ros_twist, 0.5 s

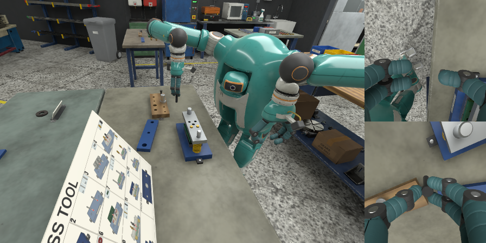R 369 -125 168, 0 -1 -100, 73 68 -1, 5, tips 0 -12 145, 12 11 147, -12 10 146. L 348 330 176, 0 0 -100, 89 -45 0, 30, tips 0 24 130, 12 -23 131, -12 -23 131. Base. Camera 834 517 553, -51 -65 -57, -80 60 3

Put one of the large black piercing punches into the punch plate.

right_twist: {linear: {x: 0.008, y: 0.186, z: 0.052}, angular: {x: 0.00, y: 0.00, z: 0.48}}
right_gripper: {position: 0.000}
right_thumb: {thumb_x: 0.000, thumb_y: 0.000, thumb_z: 0.000}
right_index: {index_x: 0.000, index_y: 0.000, index_z: 0.000}
right_middle: {middle_x: 0.000, middle_y: 0.000, middle_z: 0.000}
left_twist: {linear: {x: 0.000, y: 0.000, z: 0.000}, angular: {x: 0.00, y: 0.00, z: 0.00}}
left_gripper: {position: 0.030}
left_thumb: {thumb_x: 0.000, thumb_y: 0.000, thumb_z: 0.000}
left_index: {index_x: 0.000, index_y: 0.000, index_z: 0.000}
left_middle: {middle_x: 0.000, middle_y: 0.000, middle_z: 0.000}
cmd_vel: {linear: {x: 0.000, y: 0.000}, angular: {z: 0.000}}
